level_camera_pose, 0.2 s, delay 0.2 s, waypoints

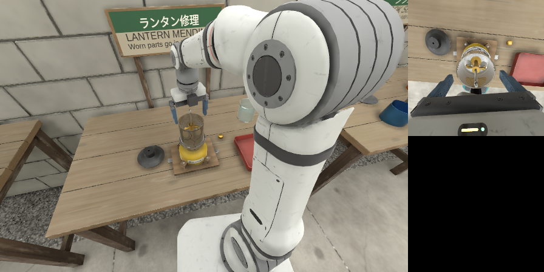R -52 404 472, 0 100 0, 91 0 42, 110. Camera 676, 0 74 67, 100 0 0
R487601368500600500591500542110

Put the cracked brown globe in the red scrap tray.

R487610368501600500591499542110
